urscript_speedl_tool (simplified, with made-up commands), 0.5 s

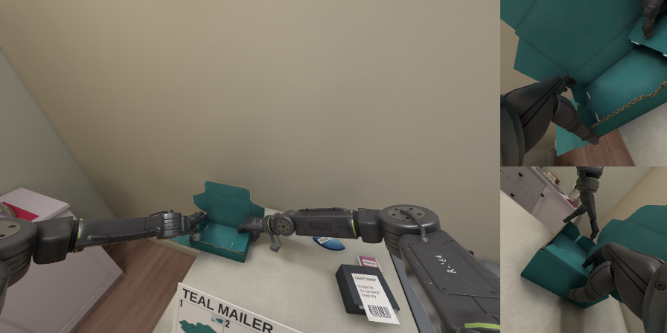R -15 596 399, -28 95 12, -88 -30 36, 30, tips 12 10 105, 12 70 105, 5 36 63, -8 34 56, -18 33 50. L -207 593 406, -1 100 1, -19 1 -98, 81, tips 5 3 104, 18 -110 89, 3 -112 91, -11 -111 88, -26 -105 71. Base. Camera 1450, 0 55 83, 100 0 0

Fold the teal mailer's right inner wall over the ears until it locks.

right: speedl(in_tool([-0.001, -0.010, 0.009, 0.49, 0.00, -0.01]), a=5)
right: rq_move(212)
right: set_thumb([0.002, 0.023, -0.004])
right: set_index([0.001, -0.018, -0.002])
right: set_middle([0.000, 0.000, -0.002])
right: set_ring([0.000, 0.000, 0.000])
right: set_little([0.000, 0.000, -0.002])
left: speedl(in_tool([0.000, 0.000, 0.000, 0.00, 0.00, 0.00]), a=5)
left: rq_move(0)
left: set_thumb([0.000, 0.000, 0.000])
left: set_index([0.000, 0.000, 0.000])
left: set_middle([0.000, 0.000, 0.000])
left: set_ring([0.000, 0.000, 0.000])
left: set_little([0.000, 0.000, 0.000])
set_base([0.000, 0.000, 0.000])
